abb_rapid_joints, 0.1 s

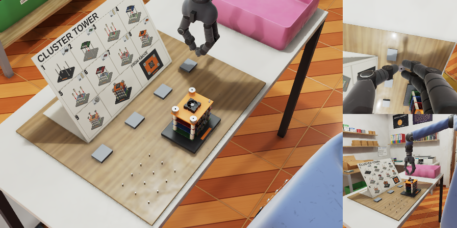R joints 123 36 -124 108 -68 24 -45, 731 -199 121, -5 5 -100, -91 -42 2, 6, tips 0 -15 176, 15 14 177, -15 14 178. Torso joints 555. Camera -79 463 1088, 51 -35 -78, -57 -82 0
MoveAbsJ [123.2,35.6,-123.7,108.4,-67.6,24.3,-45.3], vmax, fine, tool0;
g_MoveTo 6.4;
Set_thumb [0.0,-14.8,176.4];
Set_index [15.2,14.0,177.4];
Set_middle [-15.2,14.2,178.4];
Set_torso [554.6];

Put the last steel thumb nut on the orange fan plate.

MoveAbsJ [124.9,35.3,-122.6,114.0,-67.2,25.3,-46.2], vmax, fine, tool0;
g_MoveTo 0.0;
Set_thumb [0.0,-9.6,174.5];
Set_index [15.2,10.4,175.9];
Set_middle [-15.2,7.7,175.9];
